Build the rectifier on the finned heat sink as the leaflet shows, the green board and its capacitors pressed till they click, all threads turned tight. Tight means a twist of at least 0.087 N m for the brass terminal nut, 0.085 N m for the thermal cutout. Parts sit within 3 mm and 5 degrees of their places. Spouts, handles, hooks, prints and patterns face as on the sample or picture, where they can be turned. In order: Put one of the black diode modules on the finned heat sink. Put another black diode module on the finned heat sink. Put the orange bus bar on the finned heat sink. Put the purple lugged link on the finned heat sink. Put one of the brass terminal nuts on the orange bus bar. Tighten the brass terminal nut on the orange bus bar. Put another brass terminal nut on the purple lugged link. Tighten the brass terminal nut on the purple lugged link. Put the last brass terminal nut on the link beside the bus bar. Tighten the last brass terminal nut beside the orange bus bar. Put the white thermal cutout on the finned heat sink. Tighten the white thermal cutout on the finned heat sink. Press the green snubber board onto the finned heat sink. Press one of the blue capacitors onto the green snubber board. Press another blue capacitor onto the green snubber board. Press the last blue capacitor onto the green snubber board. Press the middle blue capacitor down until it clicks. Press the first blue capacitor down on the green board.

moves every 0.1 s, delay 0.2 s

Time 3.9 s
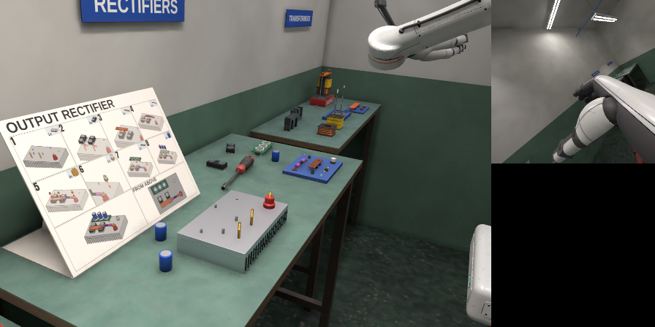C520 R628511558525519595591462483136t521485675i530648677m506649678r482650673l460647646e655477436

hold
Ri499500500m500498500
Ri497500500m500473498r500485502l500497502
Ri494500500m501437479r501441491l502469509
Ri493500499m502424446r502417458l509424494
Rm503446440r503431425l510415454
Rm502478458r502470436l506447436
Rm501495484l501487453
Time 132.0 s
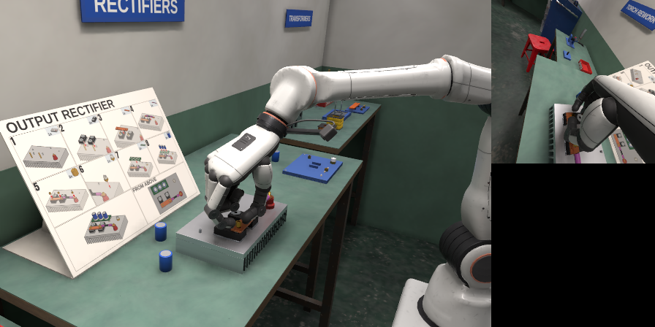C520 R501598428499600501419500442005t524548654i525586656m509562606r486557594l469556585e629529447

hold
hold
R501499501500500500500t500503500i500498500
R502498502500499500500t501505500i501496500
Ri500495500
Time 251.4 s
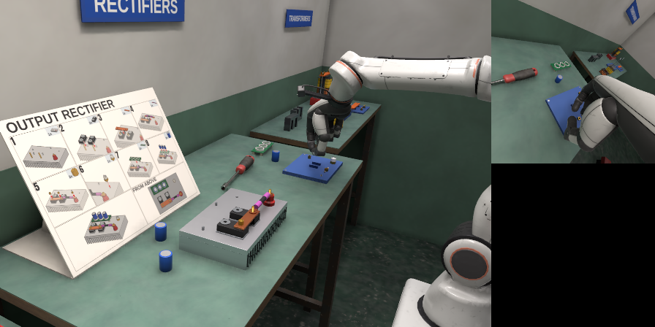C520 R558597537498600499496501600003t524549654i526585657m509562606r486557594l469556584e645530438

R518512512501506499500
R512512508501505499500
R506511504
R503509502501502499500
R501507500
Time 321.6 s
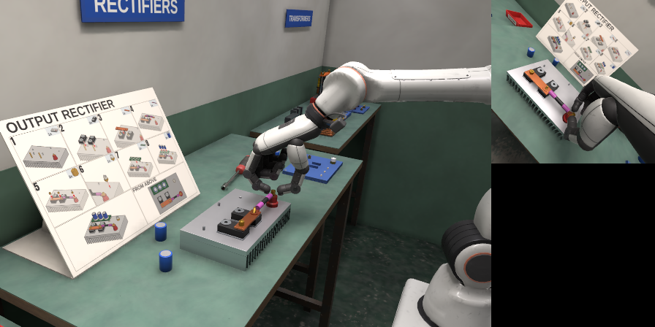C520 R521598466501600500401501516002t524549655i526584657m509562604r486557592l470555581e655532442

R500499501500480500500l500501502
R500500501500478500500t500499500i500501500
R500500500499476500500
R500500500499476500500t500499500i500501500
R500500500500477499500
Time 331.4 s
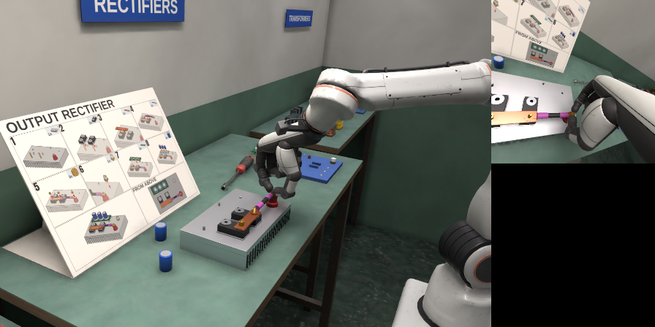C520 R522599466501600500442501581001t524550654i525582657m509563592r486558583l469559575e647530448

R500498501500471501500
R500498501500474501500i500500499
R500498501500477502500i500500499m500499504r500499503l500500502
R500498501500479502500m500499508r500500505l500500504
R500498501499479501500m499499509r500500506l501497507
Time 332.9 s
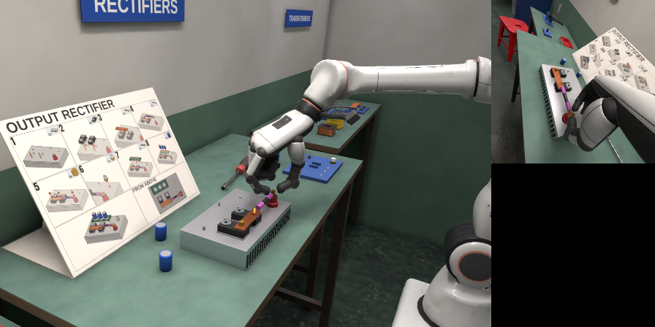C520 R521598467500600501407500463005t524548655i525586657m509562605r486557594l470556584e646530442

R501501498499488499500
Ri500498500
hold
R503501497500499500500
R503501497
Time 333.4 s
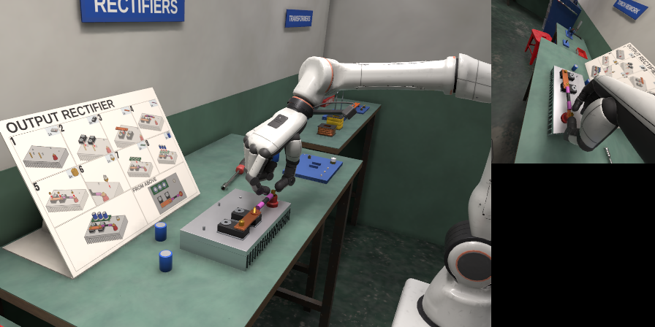C520 R520598467500600500418500443005t524548655i525587657m509562605r486557594l470555584e638529445

Ri500498499
hold
Rt500503500i501496499
R503500497t500505500i501494500
R504500497
R504500497t500504500i501494499
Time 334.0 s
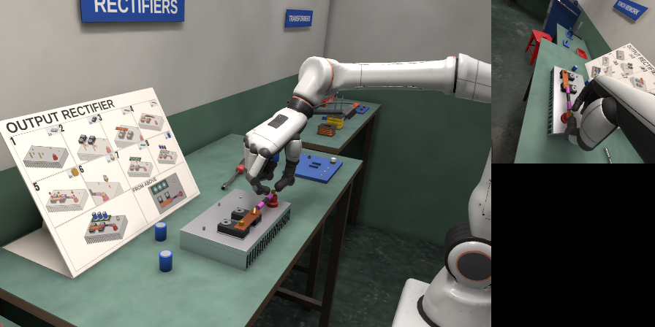C520 R520598467500600500418500443004t524549655i525586657m509562605r486557594l470555584e638529445

Ri501492499
Rt500503500i501492498
Rt500498500i501492498
Rt500498499i502491497
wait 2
Ri502491497
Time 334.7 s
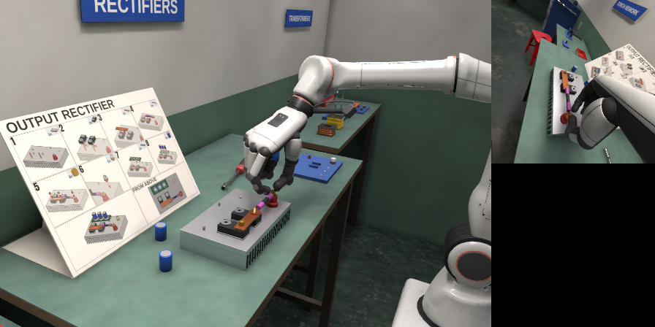C520 R520597467499600500418499443000t524551655i525584659m509562605r486557594l470555584e638529445

hold
Ri502491497m499500500
hold
Ri501494498
Rt500502499i501494496m500500499r500500499
Rt501505498i502492495m500500496r500500496l500501497
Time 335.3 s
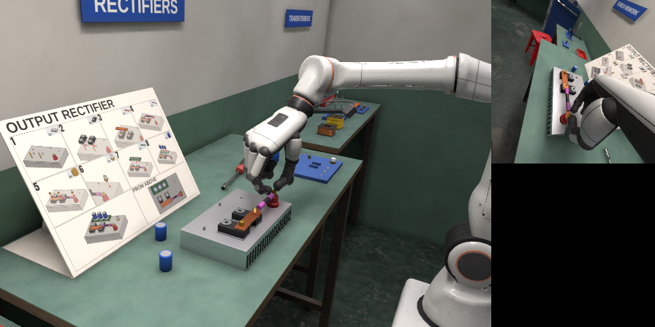C520 R520597467500600500418499443000t524551654i526581659m508562605r486557594l470555584e638529445

Rt501508497i502490495m500500495l501500496
Rm500500495r500500496l501501496
Rm500500496r500500496l501501496
R502502500501501499500m500500496r500500496
R502502500501505499500i500494497m501500496r499501496l500501497
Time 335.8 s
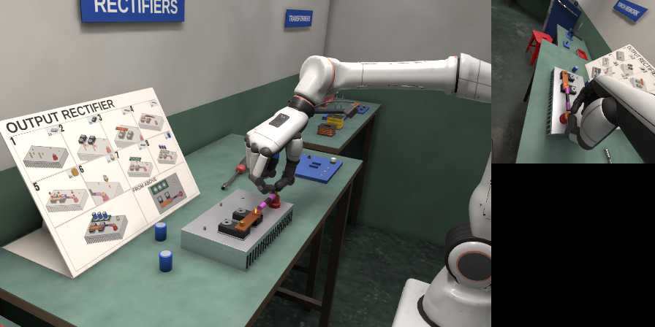C520 R521597466500600500418499442000t525552655i527577656m508562599r486557589l470556580e638529445

R502502500500510500500m501500496r499501496l500501497
R502502500500516500500m501500496r500501496l500501497
R501502500501520500500m500500496r500501496l500501497
R501502500501523500500
R501501500501525501500m500501497r499502498l500501498
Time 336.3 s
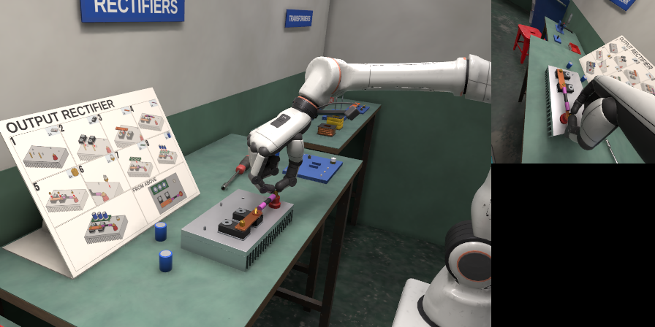C520 R521597467501600499409500458000t525552654i526577656m509562593r486558583l470558575e642529444

R501501499501524501500
R501501499501523501500
R501501499501521500500m500501500r500502499
R500501499501520500500
R500501499501518500500
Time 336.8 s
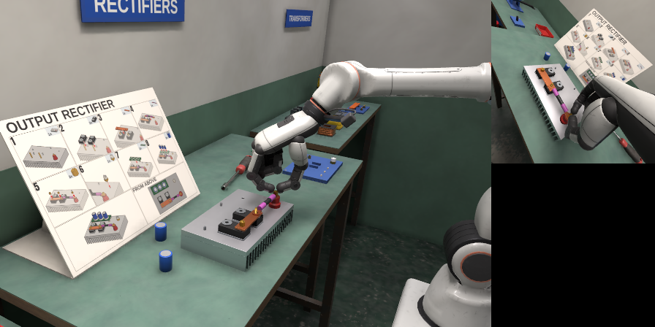C520 R521597467500600499400500499000t524552654i526576656m509563589r486559580l469559572e652531441

R500501499501515501500
R499501499501512501500
R499501499501508500500
R498501499500504500500
hold
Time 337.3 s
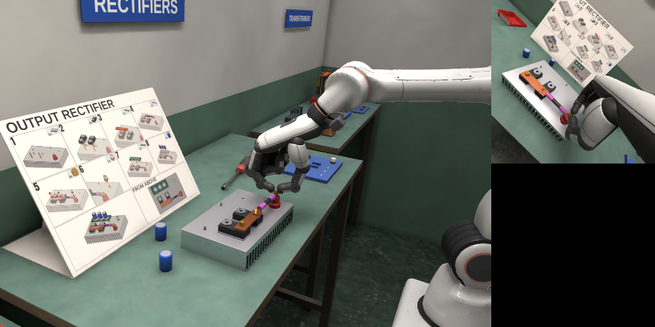C520 R522598467500600500404500526000t523552654i526576656m509564589r486561580l469559572e656532443

hold
R499501500501503500500
R499501501501506500500
R499501501500509500500
R500501500500513500500
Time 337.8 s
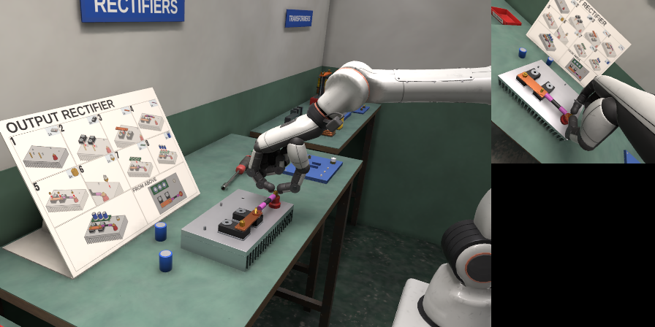C520 R522598467500600500405500531000t523551654i526576656m509564589r486561580l469559572e657532443

R499500500501517500500
R499501500501521500500
R499501500501524500500
R499501500500526501500
R498500500501526501500
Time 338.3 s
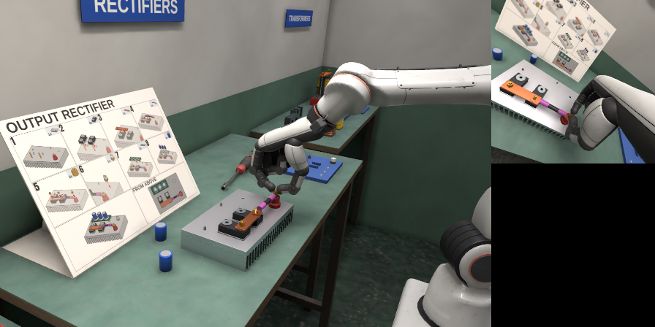C520 R522598467501600499418501558000t523551654i526576656m509564589r486561580l469559572e656532445

R498500500501525500500
R497500500501521499500
R497501500500515499500
R497501500500508500500
hold
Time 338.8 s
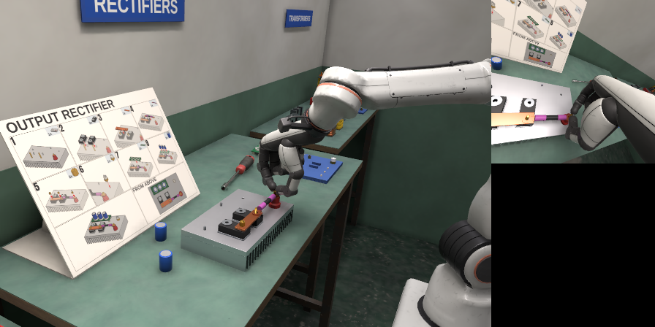C520 R523598466500600499450501587000t522551655i526576656m509564589r486561580l469559572e648530448

hold
R497500501501500500500t503506498i501496498
Rt501502499i500499499
Rt500499500i500501500
Ri500502500
Rt500498500i499503500
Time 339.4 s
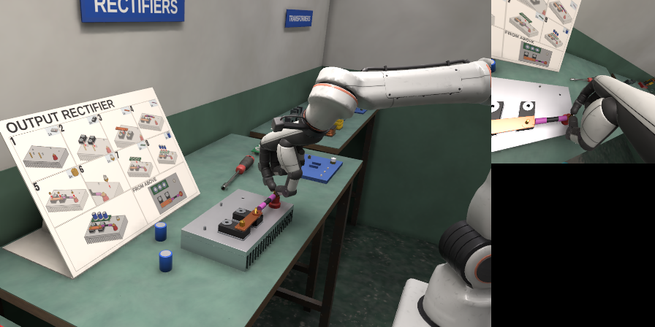C520 R523598466500600499454501589000t522551655i527576656m509564589r486561580l469559572e646530448

Rt500497500i499503500
Rt501497500i500503500
hold
R501500500500499500500t501500500i499503500m500499504r500499502l500499502
R502500497500494500500t501502500i499503501m500499508r500498506l501496504
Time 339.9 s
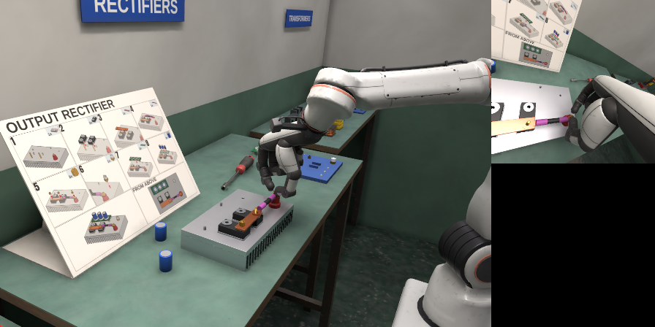C520 R522598467500600500454500589003t522547654i526580655m509564589r486561580l469559572e645530448

R503500495500487500500t502502500m500499508r500498505l501497507
R502499496500479500500m500501506r500496505l501499504
R501499499500474500500t501501500m499501505r500497505l500500503
R501499501500471501500m499500503r500498505l500500502
R501499502499471501500m500500503l500500502
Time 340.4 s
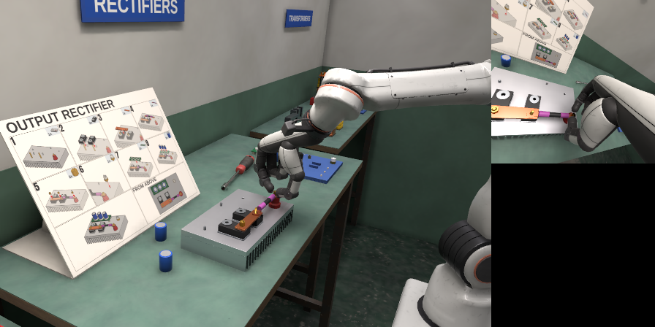C520 R522598465501600500438501578003t524548654i525584656m509563598r486558586l469556578e650530448

R501499501499474501500m500500503r500500503l501500502
R500499501500476501500m500500503r500501502l501500502
R500499501500477501500m500500503r500501502l501500502
R501499501499479501500t500499500i500502500m500500502r500501502l500500503
R501499501499480501500m500500502
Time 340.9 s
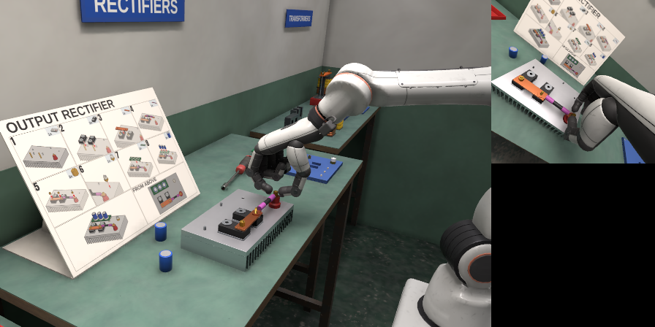C520 R522598465501600500408501538003t524549654i525584657m509562603r486556592l470556582e657532444

R500499501499481501500
R500499501500482500500
R500500501500484500500
R500500500499488500500
R500499500499492500500
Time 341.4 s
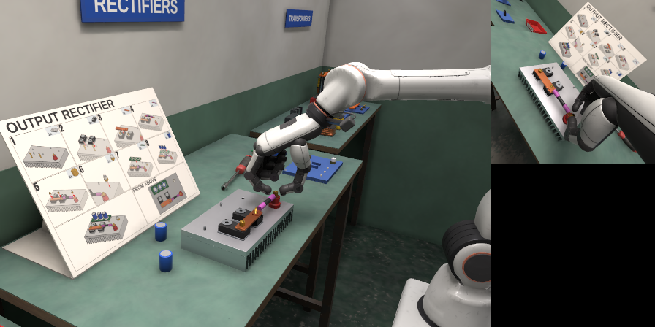C520 R522598465500600501400500502004t524548654i525586657m509562605r486557594l469556584e655532441

R501499501499496500500
hold
hold
R500500500
hold
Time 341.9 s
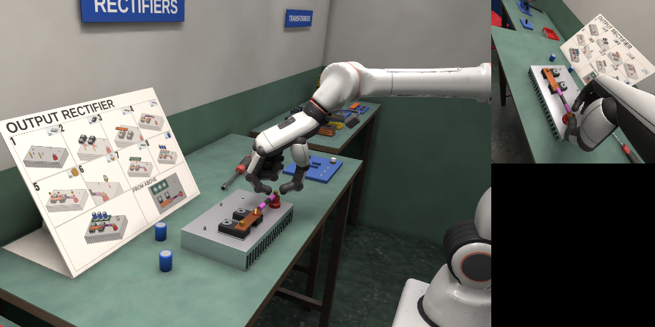C520 R522598465500600500401500489004t524548654i525586657m509562605r486557594l469556584e652531441

hold
R501500501500499500500t500503500i500497500
Rt500505500i500495500
R501500501i500495500
R501500501500501500500t500504500i500500499
R501500501500504500500t500498500i500499499
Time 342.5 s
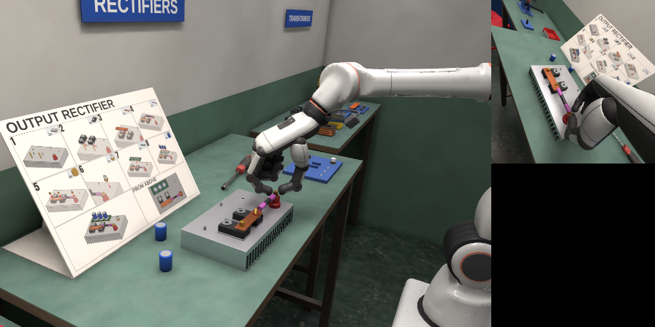C520 R522598465500600500401500488000t524552654i525583657m509562605r486557594l469556584e652531441

R501500500500507500500t501500499i501497499m500500499r500501499l501500499
R501500500500511500500t501501499i501495499m500500496r500501496l501500497
R501500500500514500500t501503498i501495498m500499495r500500496l501500496
R501499500501517501500t500504499i500495498m500500495r500500496l500500496
R501499500501520501500t500502499i500497499m500500495r500500496l500500497
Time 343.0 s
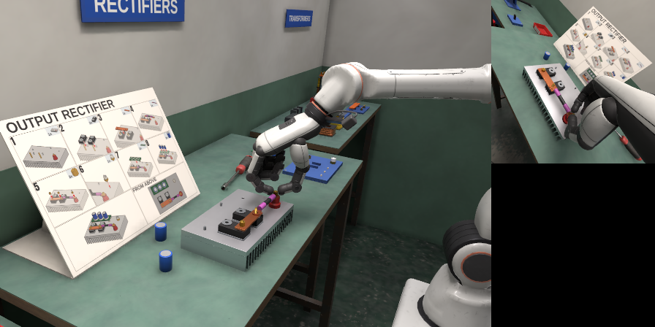C520 R522598465501600499400501501000t525553654i526580656m509562603r486558591l470556582e654531441

R501499500500521500500t500503499l500501497
R501500500500521500500t500503499i501496498m500500496r499501497l500501497
R501500500501522500500t500504499i501495498m500501497r499501497
R501500500501523500500i501494498m500501497r500501497l500501497
R501500500500526500500t500505498i501493497m500501497r500501497
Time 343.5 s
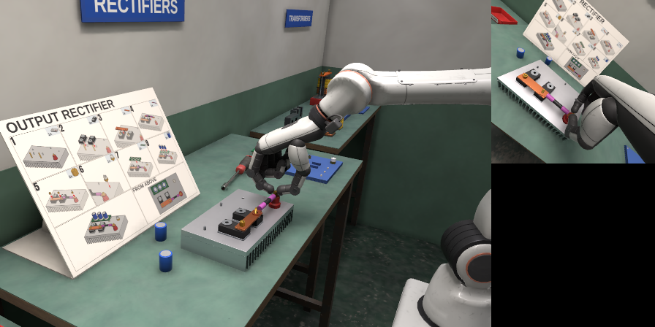C520 R522598465500600499407500538000t525554654i526580656m509562596r486558586l469557577e658532443

R501500500500529500500t500506498m500501497r500501497l501501497
R501501500500530499500i501492496m500501497r500501497
R501501500500529499500t500505498i501494497m500500498l500501499
R501501500500524499500t500501499i500498499m500500501r500500501l500500501
R500501500500517499500t500499500i500501500m500499502
